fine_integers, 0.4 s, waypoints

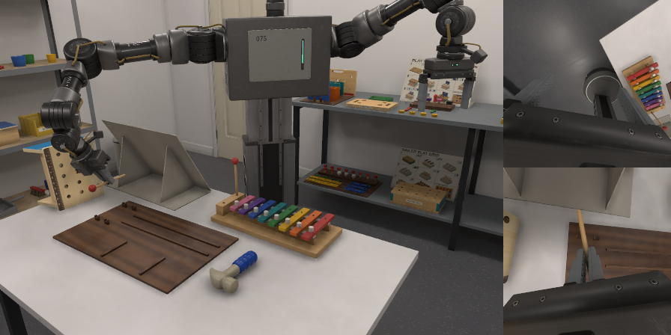R 218 -597 134, -34 40 -85, 44 87 23, 7. L 536 353 401, 0 0 -100, 0 -100 0, 110. Base. Camera 1507 -284 643, -93 12 -36, 14 99 -3
21798,-59739,13404,-5468,-26139,-4674,663,53636,35294,40092,-31413,1,11,11000,0,0,0

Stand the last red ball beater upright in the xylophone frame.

23828,-56818,17256,-1534,-27693,-6410,0,53644,35321,40083,-31416,0,5,11000,-1,-5,1
